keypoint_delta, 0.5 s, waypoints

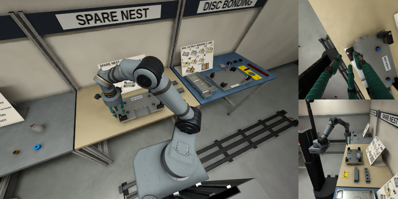R -206 624 381, -1 100 1, -61 -1 79, 46. Base. Head -17 52. Camera 783, 0 78 62, 100 0 0

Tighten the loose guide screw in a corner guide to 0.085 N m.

R525410511539500552460500446 B500500500
